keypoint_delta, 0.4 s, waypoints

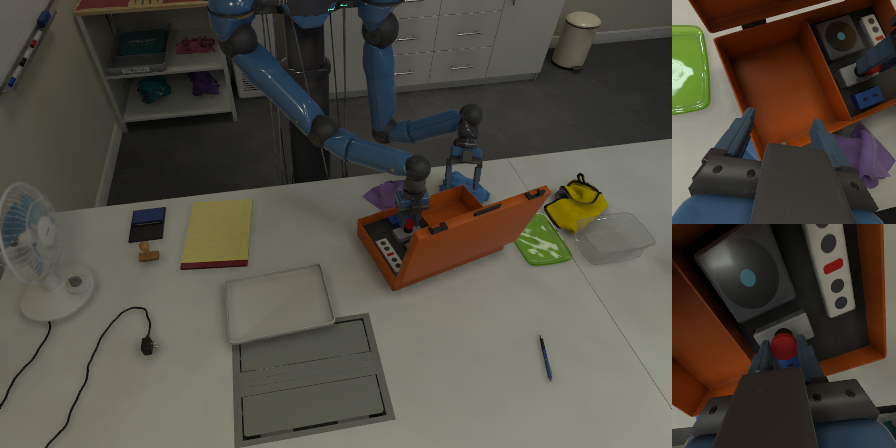R 227 1089 1003, 0 100 0, -98 0 -17, 36. L 407 1046 1128, -8 82 -57, -99 0 13, 80. Base. Camera 1182, 0 74 67, 100 0 0

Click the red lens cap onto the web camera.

R500510500465500493536500506 L500500500 B500500500
